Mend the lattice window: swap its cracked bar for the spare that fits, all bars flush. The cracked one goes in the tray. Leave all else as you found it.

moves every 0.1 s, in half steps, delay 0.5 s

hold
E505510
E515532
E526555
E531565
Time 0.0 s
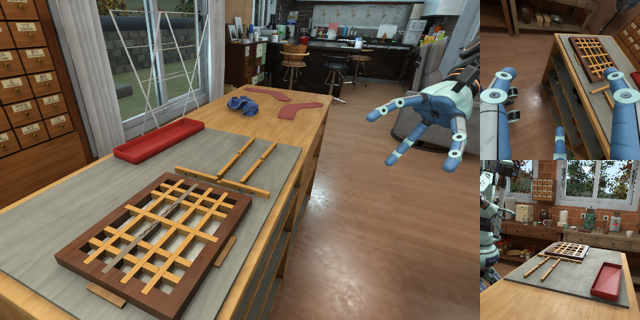C531 R578552355431563464459508591142t500418647i571541647m429541647e617481298

E525551
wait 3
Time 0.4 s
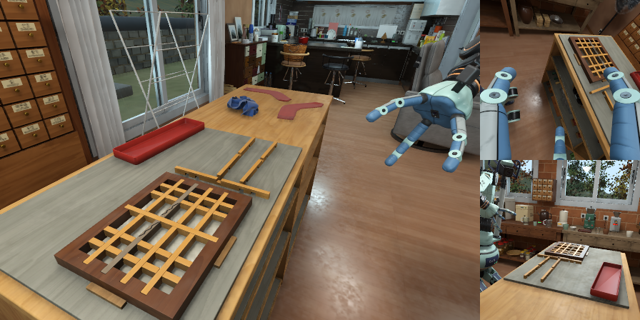C531 R578552355431563464459508591142t500418647i571541647m429541647e617481298

hold
hold
hold
hold
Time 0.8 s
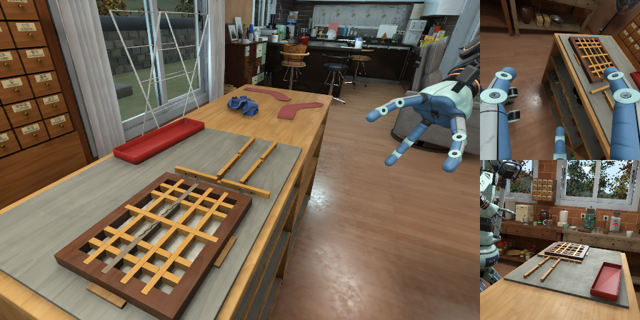C531 R578552355431563464459508591142t500418647i571541647m429541647e617481298

B502498500
B507494501
B513488503
B519482504
B524477505
B529473506
B533470506
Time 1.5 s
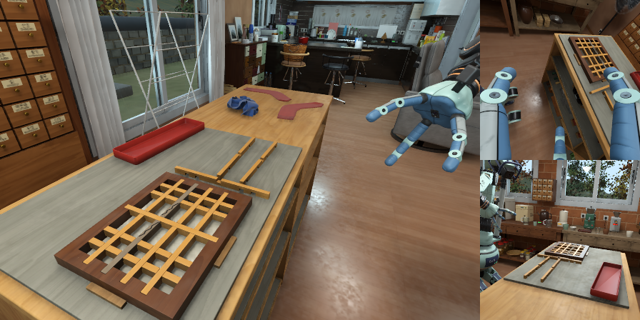C531 R578552356431563464459508591142t500418647i571541647m429541647e617481298

B535467507
B537465507
B538465507
B538465508
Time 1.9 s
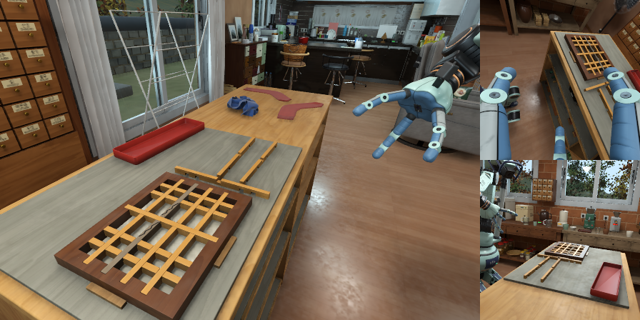C531 R573552367432563463458508590142t500418647i571541647m429541647e612481312

B536467508
B534469507
B530472506
B527475505
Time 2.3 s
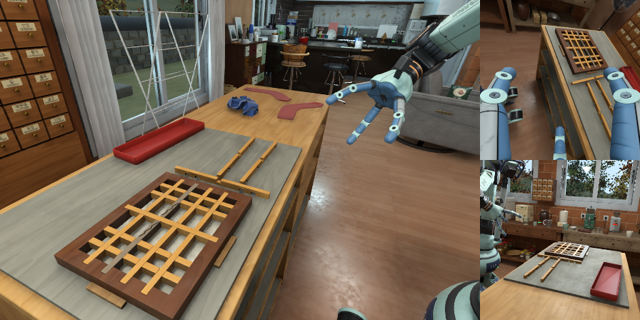C531 R565552387433563462456508590142t500418647i571541647m429541647e605481333

B522479504
B516484503
B511490502
B505496501
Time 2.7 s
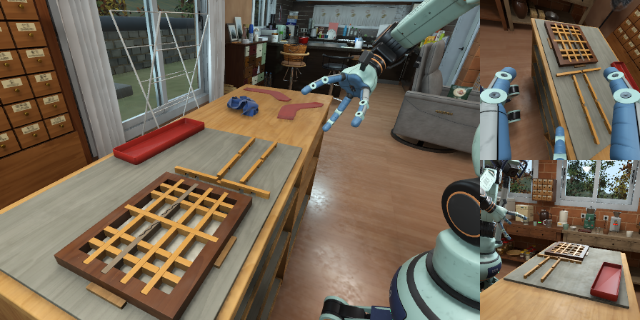C531 R556553406434563460454508588142t500418647i571541647m429541647e597481352

hold
hold
hold
hold
